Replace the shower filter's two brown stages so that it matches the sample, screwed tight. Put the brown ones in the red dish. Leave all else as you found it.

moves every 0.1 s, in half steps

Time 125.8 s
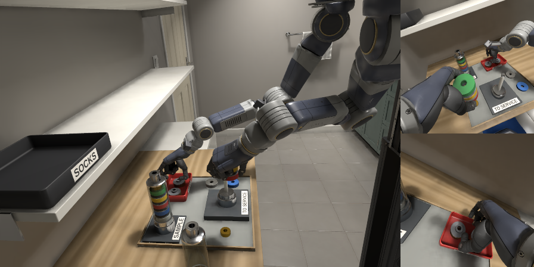C524 R462638460491598482402495521026t516518606i516574607m506544574r490540566l478539559e568577484 L513598403505593537599500486041t515483624i523427625m506426625r490457556l478458551e600566418

R500502500508464500500t501508499i501494498m500500499r500500499l501500499
R502502500508464500500t500503500i500499500m500500501r500500501l501500500
R502504498508464500500t500506498i501493498m500500499r500500499l500500499
R500504498510466500500t500497500i500501501m500500501r500500501l500500501
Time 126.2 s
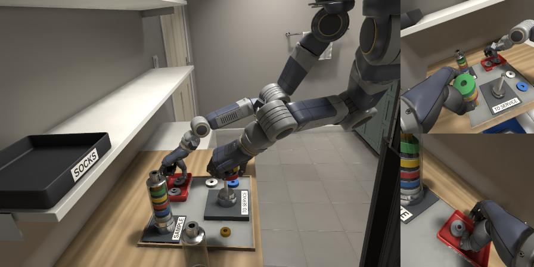C524 R462639460496599487400495494017t516524605i517570606m506544574r490540565l479539559e565575488 L513598403505593537599500486041t515483624i523427625m506426625r490457556l478458551e600566418

R500502498510466500500t500499500i500497500m500499500r499500500
R500502498508464500500t500497501i499503501m500500501r500500501
R502502498508464500500
R502502498508464500500
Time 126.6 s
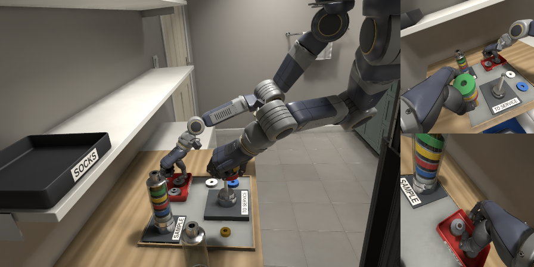C524 R462640461499600493406496467021t516522606i517572607m506544574r490540566l479539560e561571490 L513598403505593537599500486041t515483624i523427625m506426625r490457556l478458551e600566418

R502504498508464500500
R502504498508464500500
R502502498508468500500
R502500498506474500500
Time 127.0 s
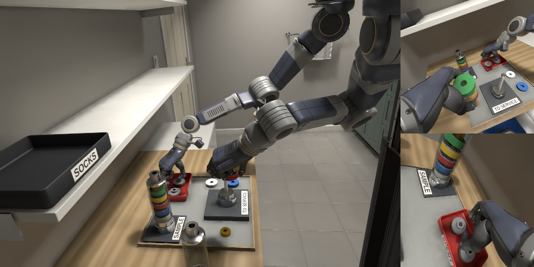C524 R462641461500600499417499444021t516522606i517572607m506544574r490540566l479539560e556568489 L513598403505593537599500486041t515483624i523427625m506426625r490457556l478458551e600566418

R502500498504482500500
hold
R504498498502498500500
hold
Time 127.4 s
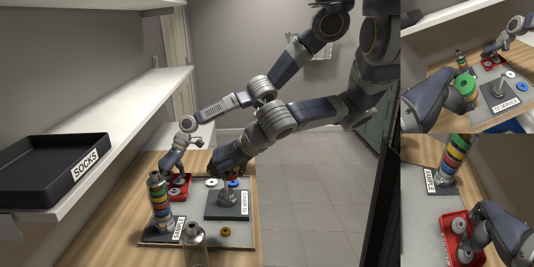C524 R462641460500600500420500439021t516522606i517572607m506544574r490540566l479539560e554566488 L513598403505593537599500486041t515483624i523427625m506426625r490457556l478458551e600566418

hold
hold
R502498500500506500500
R502500498500510500500
R504500498500518500500
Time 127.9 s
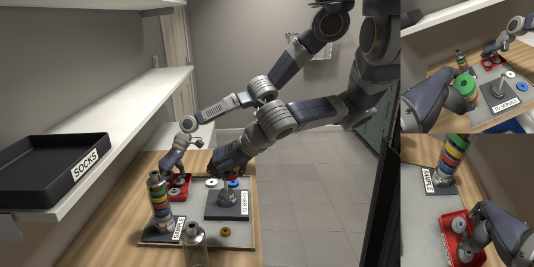C524 R462642461500600500418500443021t516522606i517572607m506544574r490540566l479539560e554567489 L513598403505593537599500486041t515483624i523427625m506426625r490457556l478458551e600566418

R504500498500528500500e514508510
R502500498500532500500
R502500498500534502500
R502500496500534502500
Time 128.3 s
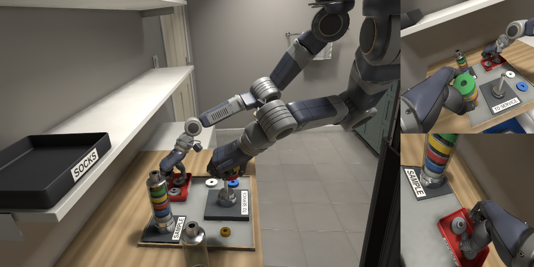C524 R462642461500600500407500463021t516522606i517572607m506544574r490540566l479539560e558569490 L513598403505593537599500486041t515483624i523427625m506426625r490457556l478458551e600566418

R504500496500534500500
R504500496500534500500
R502500496500536500500
R502500496500536500500
